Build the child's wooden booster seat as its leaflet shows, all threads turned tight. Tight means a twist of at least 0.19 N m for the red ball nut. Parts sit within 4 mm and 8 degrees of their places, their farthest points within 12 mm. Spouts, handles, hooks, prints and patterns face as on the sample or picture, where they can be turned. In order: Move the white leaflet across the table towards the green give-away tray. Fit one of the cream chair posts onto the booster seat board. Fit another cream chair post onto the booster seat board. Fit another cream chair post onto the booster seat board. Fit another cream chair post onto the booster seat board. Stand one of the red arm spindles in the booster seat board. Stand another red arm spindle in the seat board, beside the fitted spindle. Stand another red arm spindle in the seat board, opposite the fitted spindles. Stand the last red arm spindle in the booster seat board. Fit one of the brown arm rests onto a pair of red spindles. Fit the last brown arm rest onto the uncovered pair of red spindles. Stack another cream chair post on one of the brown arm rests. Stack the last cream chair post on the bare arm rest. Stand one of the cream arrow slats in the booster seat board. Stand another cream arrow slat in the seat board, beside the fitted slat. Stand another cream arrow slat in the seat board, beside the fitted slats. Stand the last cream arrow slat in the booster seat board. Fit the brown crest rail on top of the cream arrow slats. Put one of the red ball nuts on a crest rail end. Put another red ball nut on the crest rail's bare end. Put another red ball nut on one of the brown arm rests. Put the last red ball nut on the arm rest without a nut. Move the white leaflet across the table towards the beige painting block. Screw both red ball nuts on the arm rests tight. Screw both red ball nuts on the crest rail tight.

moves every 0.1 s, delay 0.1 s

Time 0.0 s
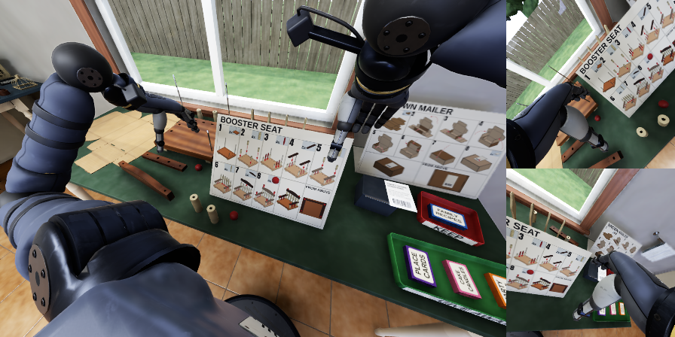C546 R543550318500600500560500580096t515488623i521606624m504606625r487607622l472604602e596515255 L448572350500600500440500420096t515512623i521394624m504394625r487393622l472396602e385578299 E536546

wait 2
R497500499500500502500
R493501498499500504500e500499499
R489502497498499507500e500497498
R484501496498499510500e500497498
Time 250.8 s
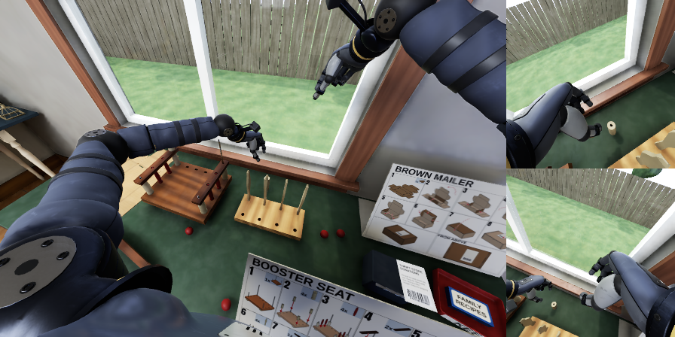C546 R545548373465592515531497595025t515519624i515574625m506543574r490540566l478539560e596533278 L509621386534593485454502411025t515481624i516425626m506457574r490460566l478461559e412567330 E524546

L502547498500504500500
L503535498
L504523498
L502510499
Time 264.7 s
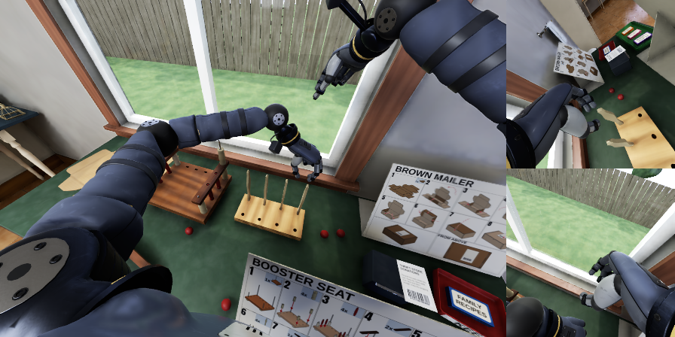C546 R545548373465592515531497595025t515519624i515574625m506543574r490540566l478539560e596533278 L544608345506600497404506529023t515472624i523434625m506434626r490460566l479461560e440565339 E524546

L505513497
hold
hold
hold
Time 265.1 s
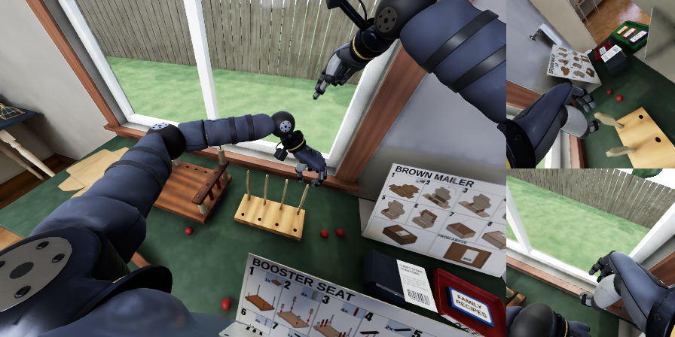C546 R545548373465592515531497595025t515519624i515574625m506543574r490540566l478539560e596533278 L546612344505600498405506532023t515472624i523434625m506434626r490460566l479461560e445567339 E524546

hold
L501509500
L501519500
L501525499501500500500
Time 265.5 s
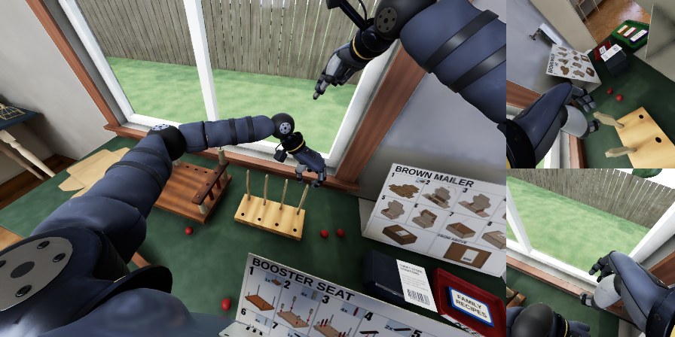C546 R545548373465592515531497595025t515519624i515574625m506543574r490540566l478539560e596533278 L547616344505600498405506532023t515472624i523434625m506434626r490460566l479461560e445569339 E524546

L501526499
L501524499
L502519499
L501511499
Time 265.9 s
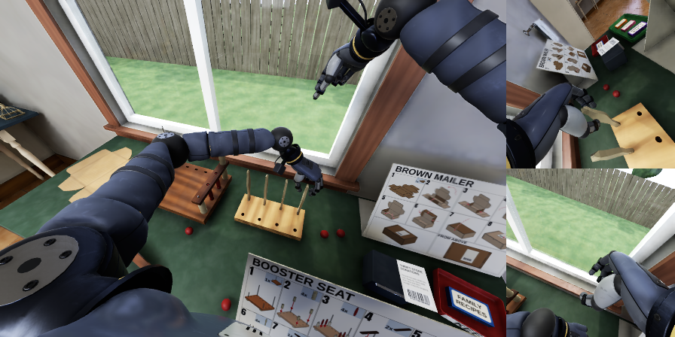C546 R545548373465592515531497595025t515519624i515574625m506543574r490540566l478539560e596533278 L547625344505600499405506532023t515472624i523434625m506434626r490460566l479461560e445573338 E524546

hold
hold
Lt500496500i500503500m500505499
Lt500495500
Lt500495500i500504500m500505500
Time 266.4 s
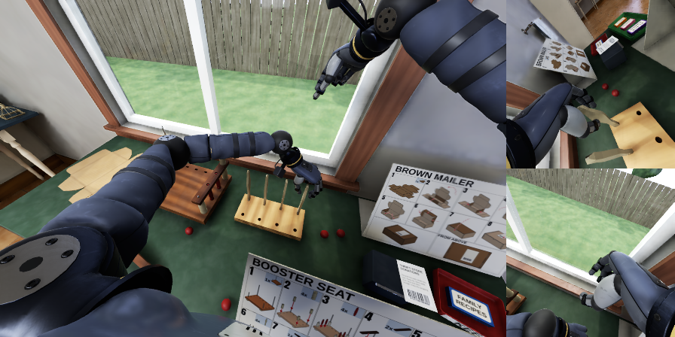C546 R545548373465592515531497595025t515519624i515574625m506543574r490540566l478539560e596533278 L547627344505600499405506532022t515472624i523434625m506435625r490460566l479461560e446575338 E524546

Lt500496500i500504500m500504500
Lt500496500m500504500
Lt500496500i500504500m500505500
Lt500496500i500504500m500504500
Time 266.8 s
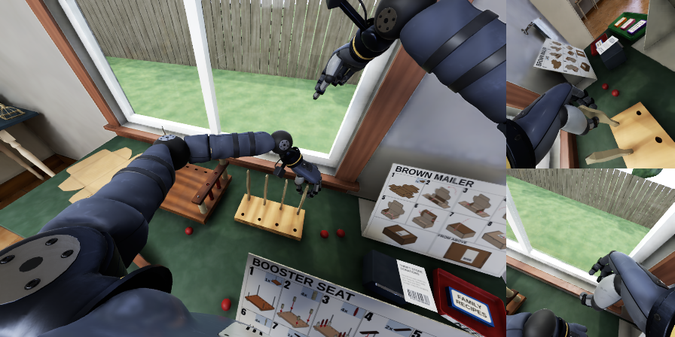C546 R545548373465592515531497595025t515519624i515574625m506543574r490540566l478539560e596533278 L547627344505600499405506532011t515466624i523439625m506441625r490460566l479461560e446575338 E524546

Lt500496500i500504500m500505500
Lt500501500i500504500m501500500
Lt500499499i500501500m500501499
Lt501483494i499506498m499507496r500500499l500500498
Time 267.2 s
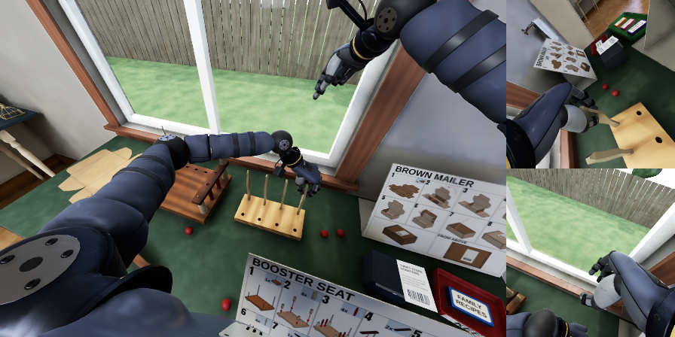C546 R545548373465592515531497595025t515519624i515574625m506543574r490540566l478539560e596533278 L547627344505600499405506532006t515464625i524443625m506445626r490460566l479461560e446575338 E524546

Lt504467485i497513494m498515492r500500497l500500497
Lt506459476i496519490m498520488l501500497
Lt506461477r500500497l501499497
Lr500500497
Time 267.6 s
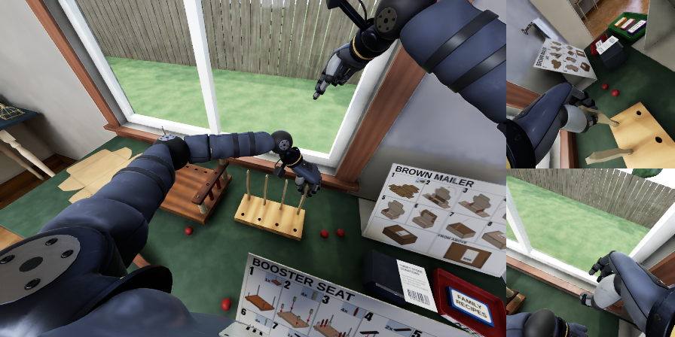C546 R545548373465592515531497595025t515519624i515574625m506543574r490540566l478539560e596533278 L547627344505600499405506532002t515461624i524444625m503445625r491460563l479461557e446575338 E524546

Li493517492l500500498
Li492516492r499500497l500500498
L500498500
L500490500r500499497l500499498e500492502
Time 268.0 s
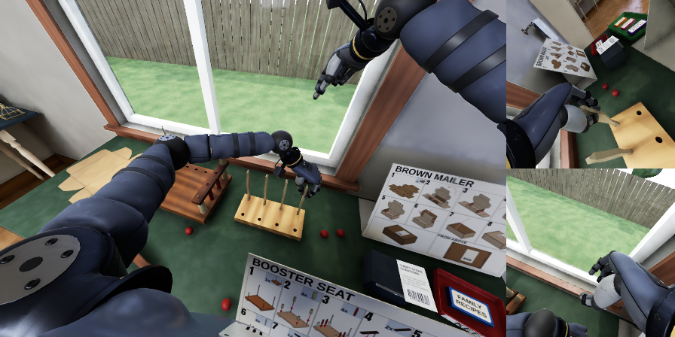C546 R545548373465592515531497595025t515519624i515574625m506543574r490540566l478539560e596533278 L547627344505600499405506532001t516462624i529446624m508445625r490460560l479460555e446575338 E524546

L500480499e499487503
L499470497500499500500i491517492r500499498l500499498e496485503
L497462494500497500500e493482503
L494456490500493501500e489475503
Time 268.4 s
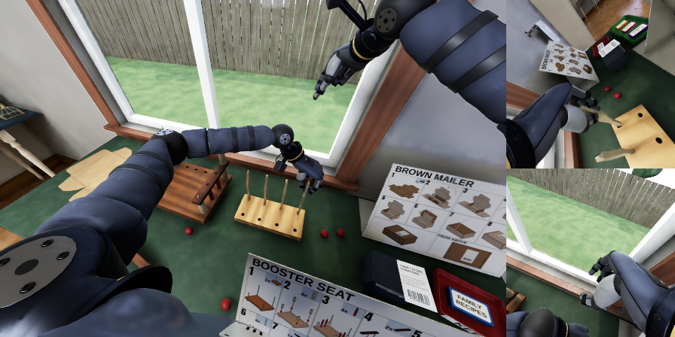C546 R545548373465592515531497595025t515519624i515574625m506543574r490540566l478539560e596533278 L547617343506600499405506530002t516461624i524444625m507445625r490459557l478459552e444568339 E524546

L492452486499490501500t505463478i498521490r500499499l500499499e486473502
L492451484499489500500e486473501
L491451484500488500500t501464479i499522489m498517490e486472500
L488451486500488500500r499499499e485469498
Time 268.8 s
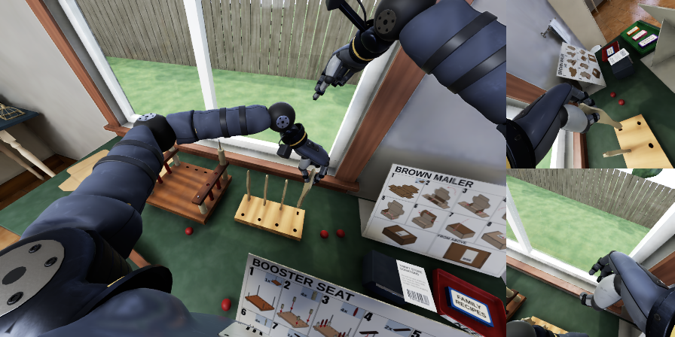C546 R545548373465592515531497595025t515519624i515574625m506543574r490540566l478539560e596534278 L544599338505600499402505518001t521460623i525443625m507447624r490458556l478458551e440559340 E524546

L484452489500487500500e484470496
L476456494499486501500e477475494
L468461501499485501500t499463479r500499500e472481492
L461470509500485500500e465486488
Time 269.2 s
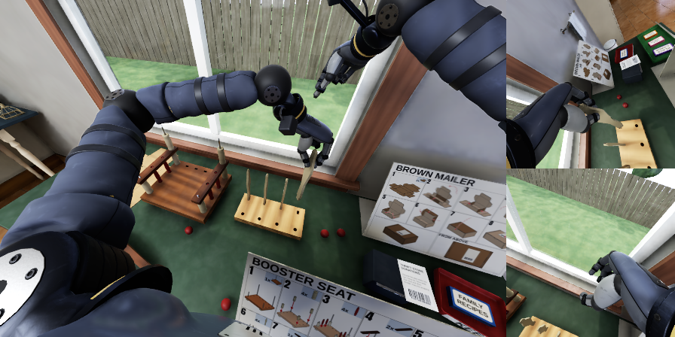C546 R545547373464592515531497595025t515519624i515574625m506543574r490540566l478539560e596533278 L535576334505600501400505495000t520460623i524443625m506447624r490457556l478458551e428545337 E524546

L456479515500486500500
L454486520499488501500
L454491523500488501500
L454494523500488501500t498463479m499517490
